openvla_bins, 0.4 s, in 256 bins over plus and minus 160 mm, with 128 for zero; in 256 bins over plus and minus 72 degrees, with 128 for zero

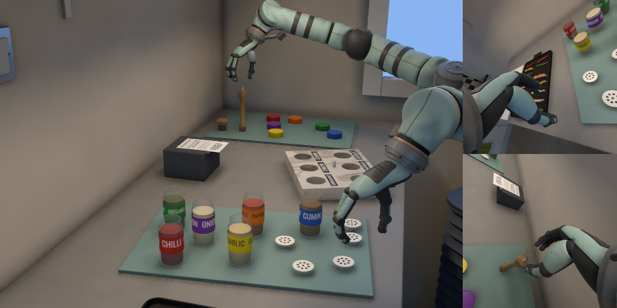R 33 -235 1646, 0 94 34, -88 17 -44, 40, tips 12 13 104, 20 65 106, 5 66 105. L 199 115 819, 0 94 35, 93 -13 33, 55, tips 12 -5 104, 20 -73 106, 5 -73 105. Base. Camera 530, -1 -94 -35

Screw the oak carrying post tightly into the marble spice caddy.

128 154 138 128 128 128 127 128 128 128 128 128 128 128 128 128 128 128 128 128 128 128 174 128 128 128 128 128 128 128 128 128 128 128 128
